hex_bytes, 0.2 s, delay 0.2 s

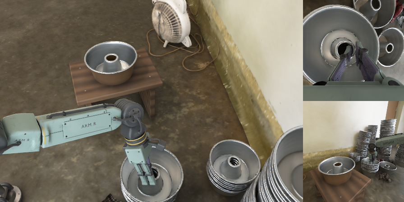R -5 804 412, 25 91 -34, -26 -28 -93, 11. Camera 960, 0 73 68, 100 0 0

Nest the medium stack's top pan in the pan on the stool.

81C80F7CF800800800FFF
